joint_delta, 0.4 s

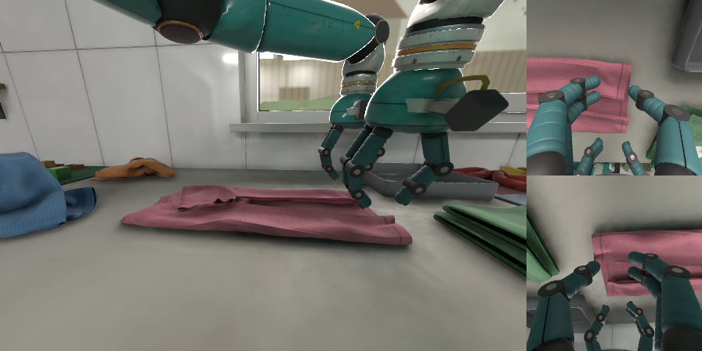R joints 121 70 -86 133 84 -78 1, 427 -136 846, 21 0 -98, 1 100 1, 37, tips 0 -28 145, 12 26 147, -12 26 147. L joints 123 10 -73 46 -90 92 -29, 557 -135 846, 0 0 -100, -1 -100 0, 37, tips 0 28 145, 12 -26 146, -12 -27 146. Torso joints 363. Base. Head 5 15. Camera 185 8 933, 96 9 -26, 9 -100 0

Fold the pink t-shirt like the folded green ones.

R488503497502487509500499t500500500i500500500m500500500 L493500497503497494502501t500500500i500500500m500499500 B500500500 E500501
